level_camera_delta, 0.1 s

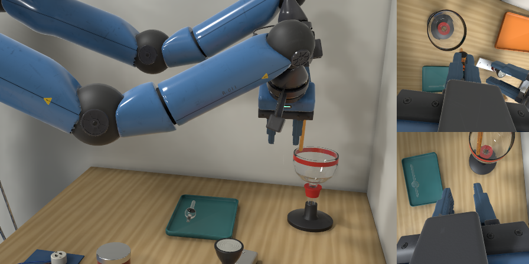R 167 279 897, 10 84 54, 99 -1 -16, 35. L 226 229 997, 17 94 -29, -17 -27 -95, 7. Camera 512, 1 29 96, 100 -2 0

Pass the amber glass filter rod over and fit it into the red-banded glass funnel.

R500500500 L512493505515501499493
